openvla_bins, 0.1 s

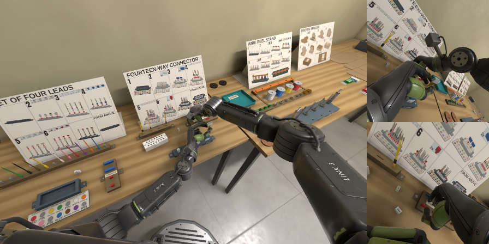R 64 0 793, 0 66 75, -44 -67 59, 7, tips 17 31 107, 18 63 108, 6 44 74, -10 40 66, -22 39 59. L 110 25 665, 84 -38 38, 54 66 -53, 12, tips 15 -33 124, 24 -60 125, 6 -60 125, -10 -41 66, -21 -39 59. Base. Head 6 49. Camera 1426, 0 -66 -75

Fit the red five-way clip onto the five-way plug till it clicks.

128 129 130 128 128 128 18 128 128 128 128 128 128 128 128 128 128 128 128 128 128 128 128 128 128 128 128 128 31 128 128 128 128 128 128 128 128 128 128 128 128 128 128 128 128 128 128 128 128
